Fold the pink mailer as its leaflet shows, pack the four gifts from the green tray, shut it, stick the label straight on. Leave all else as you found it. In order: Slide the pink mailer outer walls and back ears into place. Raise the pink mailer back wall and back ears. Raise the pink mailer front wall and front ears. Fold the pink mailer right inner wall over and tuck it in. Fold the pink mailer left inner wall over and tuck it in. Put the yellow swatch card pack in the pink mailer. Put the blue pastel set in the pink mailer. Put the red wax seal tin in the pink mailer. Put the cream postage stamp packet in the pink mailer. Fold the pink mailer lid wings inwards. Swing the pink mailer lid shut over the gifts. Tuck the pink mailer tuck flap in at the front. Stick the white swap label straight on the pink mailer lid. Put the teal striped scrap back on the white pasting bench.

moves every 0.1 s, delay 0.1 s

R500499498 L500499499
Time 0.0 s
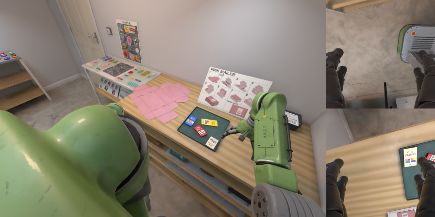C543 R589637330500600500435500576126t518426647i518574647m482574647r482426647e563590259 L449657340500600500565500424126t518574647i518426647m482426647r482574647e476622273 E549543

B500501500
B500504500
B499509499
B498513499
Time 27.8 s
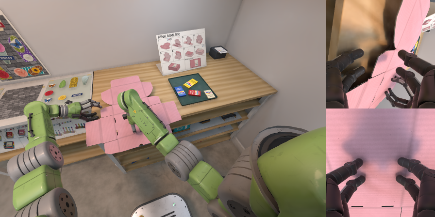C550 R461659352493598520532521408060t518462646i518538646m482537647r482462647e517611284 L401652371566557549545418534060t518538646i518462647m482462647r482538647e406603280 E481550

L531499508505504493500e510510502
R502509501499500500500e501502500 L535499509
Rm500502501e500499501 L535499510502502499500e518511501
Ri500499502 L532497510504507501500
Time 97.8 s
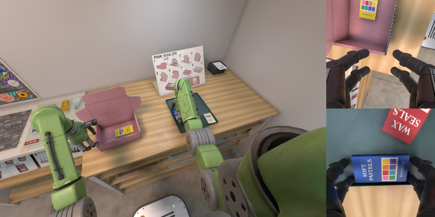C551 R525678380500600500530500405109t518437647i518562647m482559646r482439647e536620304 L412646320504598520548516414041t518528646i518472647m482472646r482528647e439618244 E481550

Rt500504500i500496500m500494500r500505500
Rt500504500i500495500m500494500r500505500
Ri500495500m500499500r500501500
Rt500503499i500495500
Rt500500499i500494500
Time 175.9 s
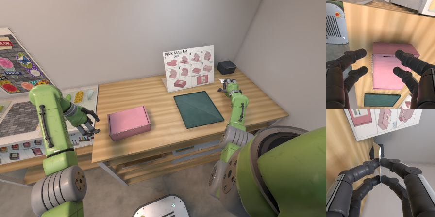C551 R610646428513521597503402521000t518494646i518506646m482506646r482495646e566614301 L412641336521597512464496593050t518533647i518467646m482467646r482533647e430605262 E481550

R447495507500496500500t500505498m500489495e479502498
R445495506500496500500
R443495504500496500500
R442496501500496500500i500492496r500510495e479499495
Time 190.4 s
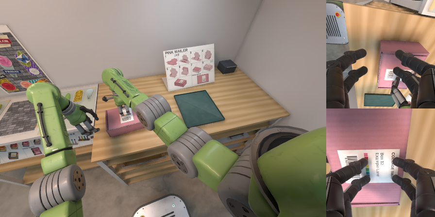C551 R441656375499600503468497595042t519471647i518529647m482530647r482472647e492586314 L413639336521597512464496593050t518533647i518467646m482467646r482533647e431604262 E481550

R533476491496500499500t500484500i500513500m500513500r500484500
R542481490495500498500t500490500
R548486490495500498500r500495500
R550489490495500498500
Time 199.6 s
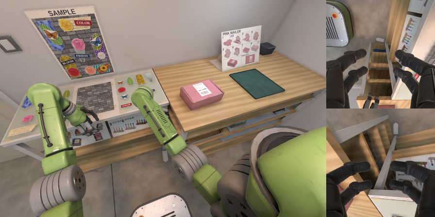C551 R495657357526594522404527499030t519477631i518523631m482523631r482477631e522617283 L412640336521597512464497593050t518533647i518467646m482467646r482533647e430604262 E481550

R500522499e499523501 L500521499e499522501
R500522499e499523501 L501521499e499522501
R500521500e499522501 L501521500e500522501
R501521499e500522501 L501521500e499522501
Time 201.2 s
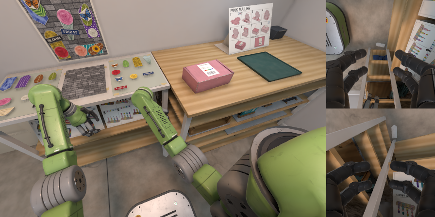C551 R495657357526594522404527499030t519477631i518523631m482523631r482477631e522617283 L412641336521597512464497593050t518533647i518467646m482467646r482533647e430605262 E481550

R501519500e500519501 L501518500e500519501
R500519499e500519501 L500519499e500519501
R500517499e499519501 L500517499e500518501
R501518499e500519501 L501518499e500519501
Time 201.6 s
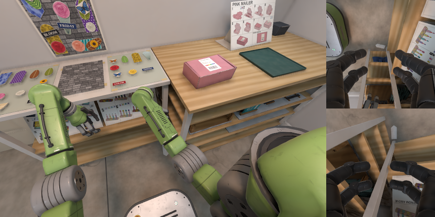C551 R495657357526594522404527499030t519477631i518523631m482523631r482477631e522618283 L412641336521597512464496593050t518533647i518467646m482467646r482533647e430606262 E481550

R501518500e500519501 L501518499e500519501
R501519499e500519501 L501519499e500520501
R500518499e500519500 L500518500e499519501
R500518499e499519501 L500518500e499519501
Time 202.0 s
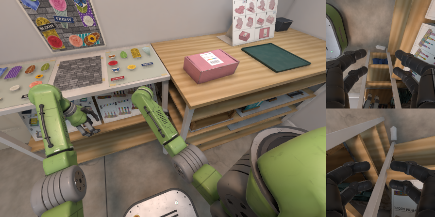C551 R495657357526594522404527499030t519477631i518523631m482523631r482477631e522617283 L412641336521597512464496593050t518533647i518467646m482467646r482533647e430605262 E481550

R500518500e499519501 L500518499e500519501
R501517500e500518501 L501517499e500518501
R501515499e500517501 L501514499e500516501
R500511499e499515501 L501510499e499514502
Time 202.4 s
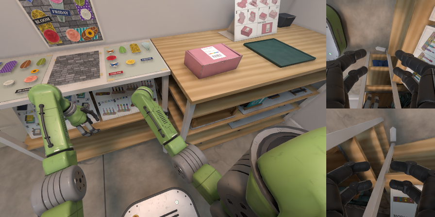C551 R494657357526594522404527499030t519477631i518523631m482523631r482477631e522618283 L412641336521597512464496593050t518533647i518467646m482467646r482533647e430606262 E481550

R500507499e499510502 L500506499e499509502
L500503500e500503501
Re499501501 Le499501501
L501500499
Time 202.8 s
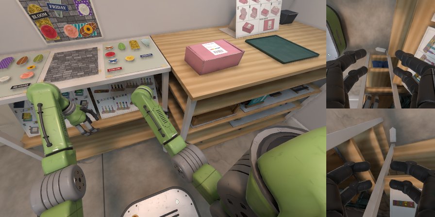C551 R495656357526594522404527499030t519477631i518523631m482523631r482477631e522617283 L412640336521597512464496593050t518533647i518467646m482467646r482533647e430604263 E481550

hold
hold
hold
R501501500e500501500 L500501499e499502501
R501504500e499504501 L500505499e499505501
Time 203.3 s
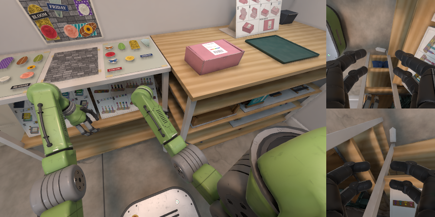C551 R494656357526594522404527499030t519477631i518523631m482523631r482477631e522617283 L412640336521597512464496593050t518533647i518467646m482467646r482533647e430604263 E481550

R500509500e499509501 L501508500e499509501
R500512499e499513501 L501512500e500512501
R501516499e500515500 L501515499e500515500
R501519499e500516499 L500519499e500518500
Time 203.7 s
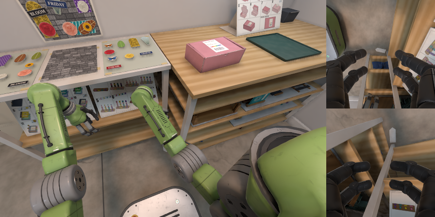C551 R495656357526594522404527499030t519477631i518523631m482523631r482477631e522616283 L412640336521597512464497593050t518533647i518467646m482467646r482533647e430604263 E481550

R500520500e500518500 L500520499e500519500
R500518500e500518500 L500518500e500518501
R500516499e500517500 L501516500e500517501
R501517499e500517500 L501516499e500517501
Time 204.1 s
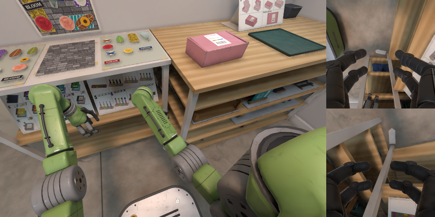C551 R495657357526594522404527499030t519477631i518523631m482523631r482477631e522616283 L412641336521597512464496593050t518533647i518467646m482467646r482533647e430604262 E481550

R501517499e500517500 L501516499e500518500
R500516500e500517501 L500516499e500517501
R500516500e499517501 L500516500e500517501
R500516499e500517500 L500516500e500517501
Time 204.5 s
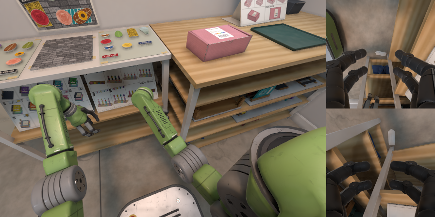C551 R495657357526594522404527499030t519477631i518523631m482523631r482477631e522617283 L412641336521597512464496593050t518533647i518467646m482467646r482533647e430605262 E481550

R501517499e500517500 L500516499e500517501
R501515500e500517500 L501515499e500516500
R500516500e500517501 L501516499e500517501
R500516500e499517501 L500516500e500517501
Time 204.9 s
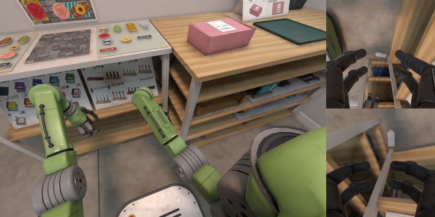C551 R495657357526594522404527499030t519477631i518523631m482523631r482477631e522617283 L412641336521597512464496593050t518533647i518467646m482467646r482533647e430604262 E481550

R500517499e500517500 L500517500e500517501
R500516499e500517500 L500516499e500517501
R501515499e500517500 L501515499e500517501
R501516500e500517500 L501516500e500517501
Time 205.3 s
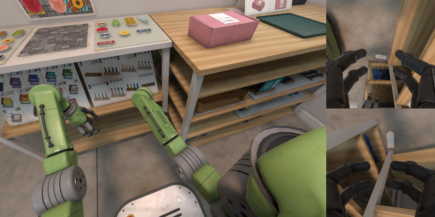C551 R494658357526594522404527499030t519477631i518523631m482523631r482477631e522617283 L412641336521597512464496593050t518533647i518467646m482467646r482533647e430605263 E481550

R500517500e500516501 L500516500e500517501
R500516500e500516501 L500516499e500516500
R500515499e500516500 L500515499e500515500
R500514499e500516500 L501514499e500516501
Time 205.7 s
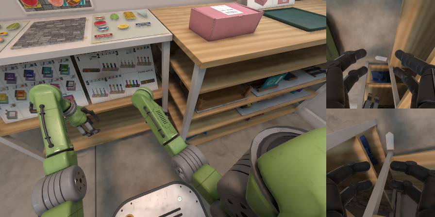C551 R495658357526594522404527499030t519477631i518523631m482523631r482477631e522617283 L412642336521597512464496593050t518533647i518467646m482467646r482533647e430605263 E481550

R500515500e500516500 L501514500e500516501
R501515500e500516501 L500515500e500516501
R501515500e500516500 L500515500e500515501
R500515499e500515500 L500515499e500516500
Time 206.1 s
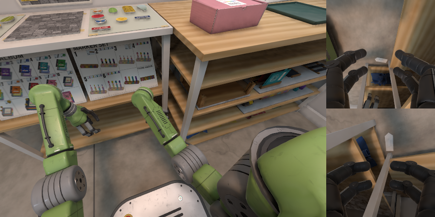C551 R495658357526594522404527499030t519477631i518523631m482523631r482477631e522617283 L412641336521597512464496593050t518533647i518467646m482467646r482533647e430605263 E481550

R500514500e500514500 L500514499e499516501
R500514500e500515500 L500514499e500515501
R500514500e500515500 L501514500e500514501
R500514499e500515500 L501514500e500514501
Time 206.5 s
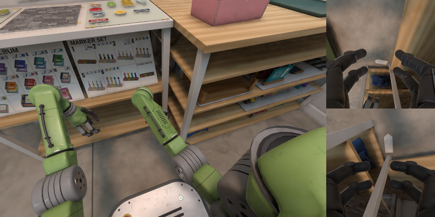C551 R495658357526594522404527499030t519477631i518523631m482523631r482477631e522617283 L412641336521597512464496593050t518533647i518467646m482467646r482533647e430605263 E481550

R501514499e500515500 L500513500e500515501
R501514500e500515500 L500514499e500515501
R500514500e500515501 L500514499e500515500
R500515500e500515500 L501515500e499516501
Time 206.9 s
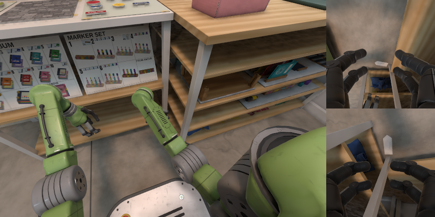C551 R495658357526594522404527499030t519477631i518523631m482523631r482477631e522618283 L412641336521597512464496593050t518533647i518467646m482467646r482533647e430605263 E481550

R500514500e500515500 L500514500e500515501
R500513499e500515500 L500513499e499514501
R500513499e499515501 L500513499e499514501
R500514500e500515500 L501514500e500515501
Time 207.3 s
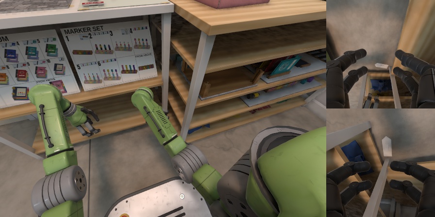C551 R494657357526594522404527499030t519477631i518523631m482523631r482477631e522617283 L412641336521597512464496593050t518533647i518467646m482467646r482533647e430605263 E481550

R501515500e500515500 L501515500e500515500
R501514500e500514500 L500514500e499515501
R500514500e500514500 L500514499e499515501
R500513500e499515501 L500513499e499514501
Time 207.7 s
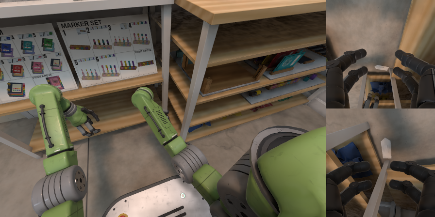C551 R495658357526594522404527499030t519477631i518523631m482523631r482477631e522618283 L412642336521597512464496593050t518533647i518467646m482467646r482533647e430606263 E481550

R500514499e499516501 L500513500e499514501
R500513499e499515501 L500512500e499514501
R500510500e499512501 L501510500e499512501
R500505500e499508501 L501506499e500508501
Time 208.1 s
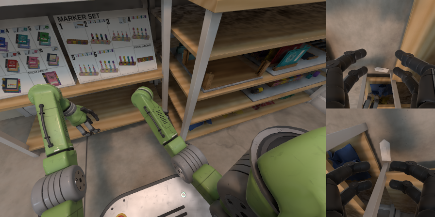C551 R494657357526594521404527499030t519477631i518523631m482523631r482477631e522617283 L412641336521597512464496593050t518533647i518467646m482467646r482533647e430605263 E481550

Le500503500
Re500501500 Le499501501
hold
L500500500
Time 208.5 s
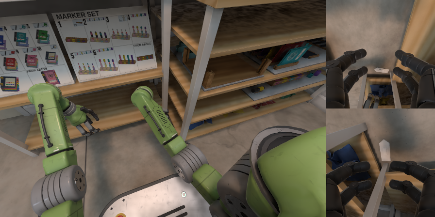C551 R494656357526594522404527499030t519477631i518523631m482523631r482477631e522617283 L412640336521597512464496593050t518533647i518467646m482467646r482533647e430605263 E481550

hold
R501503501
R502514507500499498500
R503526512499499496500
R503535515498499496500
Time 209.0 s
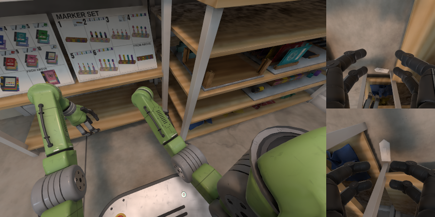C550 R495659358527594522404528499030t519477631i518523631m482523631r482477631e521618284 L412640336521597512464496593050t518533647i518467646m482467646r482533647e430605263 E481550

R504539517499499497500
R506542518500499497500
R506544518500499497500
R507544518500498497500
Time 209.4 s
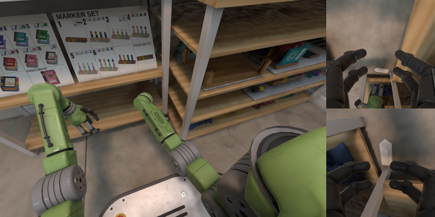C551 R496673364532593519406533497030t519477631i518523631m482523631r482477631e519623290 L412640336521597512464496593050t518533647i518467646m482467646r482533647e430605263 E481550

R507544517500498497500
R508542516500499498500
R509540514500499498500
R510536511500499498500
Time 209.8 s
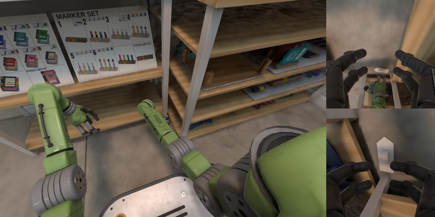C551 R500695373537591518408538495030t519477631i518523631m482523631r482477631e517625297 L412640336521597512464496593050t518533647i518467646m482467646r482533647e430605263 E481550

R510530508
R506517505501499500500
hold
R500500500
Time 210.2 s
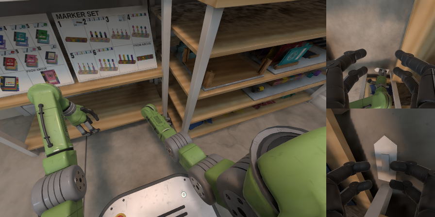C551 R504707377539590517409540494030t519477631i518523631m482523631r482477631e515625302 L412640336521597512464496593050t518533647i518467646m482467646r482533647e430605263 E481550

hold
hold
hold
hold
R499500501
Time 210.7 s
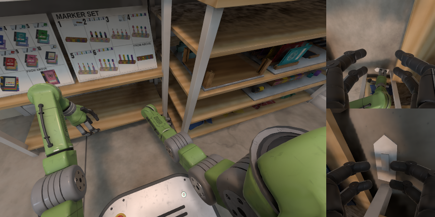C551 R504707377539590518409540494030t519477631i518523631m482523631r482477631e516625302 L412640336521597512464496593050t518533647i518467646m482467646r482533647e430605263 E481550

hold
R500499500
hold
hold
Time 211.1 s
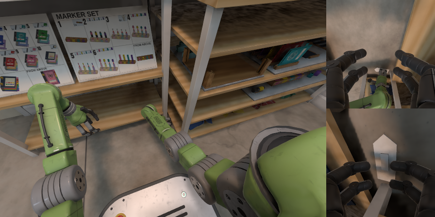C551 R503707377539590518409540494030t519477631i518523631m482523631r482477631e515625302 L412640336521597512464496593050t518533647i518467646m482467646r482533647e430605263 E481550

R501501500
R502502501
R502503502
R502504502
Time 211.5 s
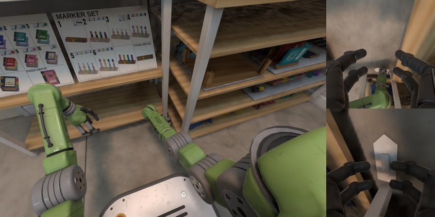C551 R504708377539590518409540494030t519477631i518523631m482523631r482477631e515625303 L412640336521597512464496593050t518533647i518467646m482467646r482533647e430605263 E481550

R502505502
R503504503
R503503502
R502504502
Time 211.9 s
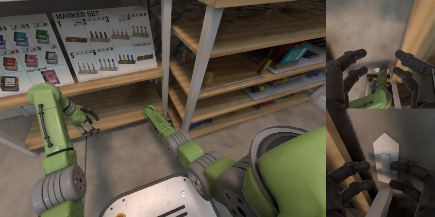C551 R505710379539590518409540494030t519477631i518523631m482523631r482477631e515625304 L412640336521597512464496593050t518533647i518467646m482467646r482533647e430605263 E481550

R502504502
R502504502
R503504502
R503504502
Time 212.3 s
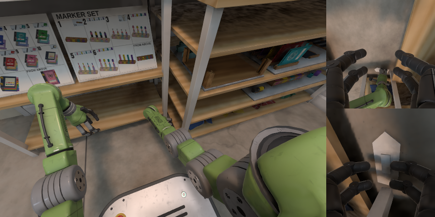C551 R506712379539590518409540494030t519477631i518523631m482523631r482477631e515624306 L412640336521597512464496593050t518533647i518467646m482467646r482533647e430605263 E481550

R502503502
R502504501
R501504501
R501505500
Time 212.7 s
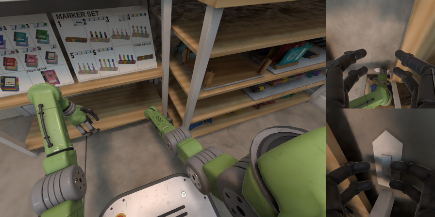C551 R507714380539590518409540494030t519477631i518523631m482523631r482477631e515624307 L412640336521597512464496593050t518533647i518467646m482467646r482533647e430605263 E481550

R501505500
R500504500
R500503500
R500502500
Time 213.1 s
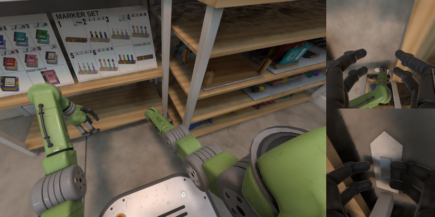C551 R507717380539590518409540494030t519477631i518523631m482523631r482477631e514623309 L412640336521597512464496593050t518533647i518467646m482467646r482533647e430605263 E481550

R500502500
R500502499
R501502499
R501503499
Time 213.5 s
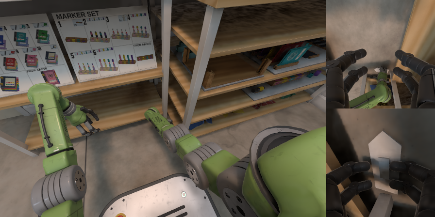C551 R507717381538590518409540494029t519477631i518522630m482523631r482477631e514623310 L412640336521597512464496593050t518533647i518467646m482467646r482533647e430605263 E481550

R500499500i500502502
R501499499i500503502
hold
hold
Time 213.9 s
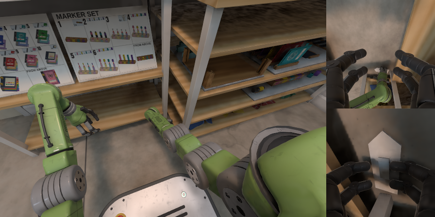C551 R507717381538591518409540494029t519477631i518522630m482523631r482477631e514622310 L412640336521597512464496593050t518533647i518467646m482467646r482533647e430605263 E481550

Ri500503502
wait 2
R500500497i500504502
R497500495
R494501493
R491501490
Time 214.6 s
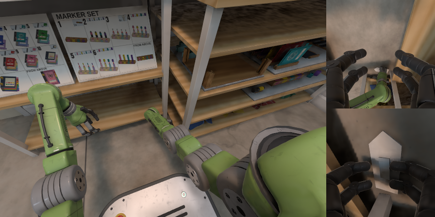C551 R506717380538590518409540494029t519477631i518522631m482523631r482477631e514623309 L412640336521597512464496593050t518533647i518467646m482467646r482533647e430605263 E481550

R488501487
R485501484
R484501483
R484501483i500505502
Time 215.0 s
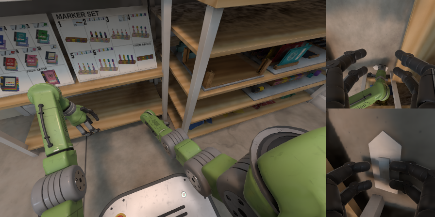C551 R500717374538590518409540494029t519477631i518522630m482523631r482477631e512625305 L412640336521597512464496593050t518533647i518467646m482467646r482533647e430605263 E481550

R484501483
R484501483
R486501484
R487501486
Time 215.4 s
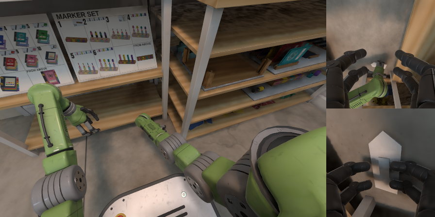C551 R494717368538590518409540494029t519477631i518522630m482523631r482477631e510626301 L412640336521597512464496593050t518533647i518467646m482467646r482533647e430605263 E481550

R490501490i500506502
R494501492
R497501495
hold
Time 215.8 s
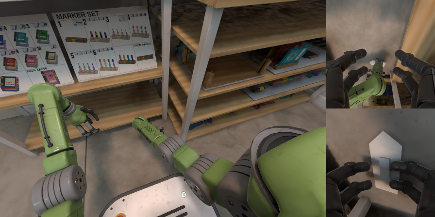C550 R490717364538590518409540494030t519477631i518523630m482523631r482477631e509626298 L412640336521597512464496593050t518533647i518467646m482467646r482533647e430605263 E481550

hold
R500499499499500502500i500506503
R500497499498500504500
R500497499496500508500
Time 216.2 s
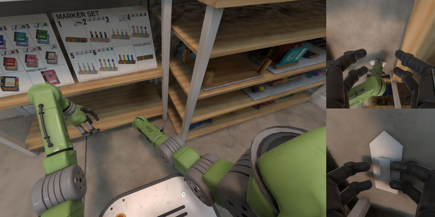C551 R490717364537591517408538493032t519477631i518525631m482523631r482477631e509627298 L412640336521597512464496593050t518533647i518467646m482467646r482533647e430605263 E481550

R501499499494499512500i500502501
R501501500493499514500i500498499
R501502500493500515500i500496498
R501503499493500515500i500496498
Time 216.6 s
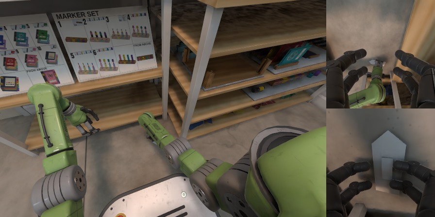C551 R489717363520598509403521490034t519477631i518527632m482522631r482477631e515628297 L412640336521597512464496593050t518533647i518467646m482467646r482533647e430605263 E481550

R500504499493499514500i500497499
R500504500495499511500
R500503501497500507500m500501500
hold
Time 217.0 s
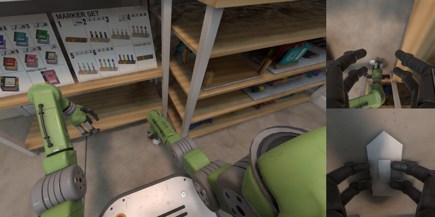C551 R489719363503600501401503488031t519477631i518524631m482522631r482477631e520629298 L412640336521597512464496593050t518533647i518467646m482467646r482533647e430605263 E481550

hold
hold
R500500499
R500501499
R500501500
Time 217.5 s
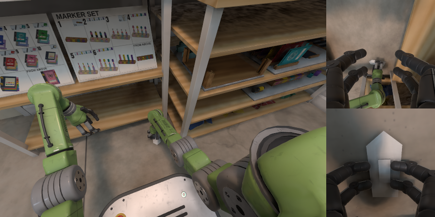C551 R489720363500600500401500488030t519477631i518523631m482523631r482477631e521629299 L412640336521597512464496593050t518533647i518467646m482467646r482533647e430605263 E481550

R500501500
hold
R501501500
hold
R500501500
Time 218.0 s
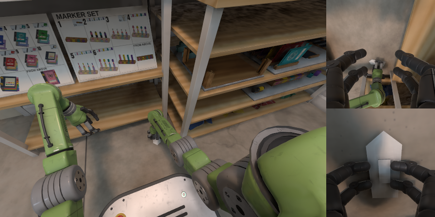C551 R489720363500600500401500488030t519477631i518523631m482523631r482477631e520629299 L412640336521597512464496593050t518533647i518467646m482467646r482533647e430605263 E481550

R500501499
R500502499
hold
R500499500
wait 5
R500498499
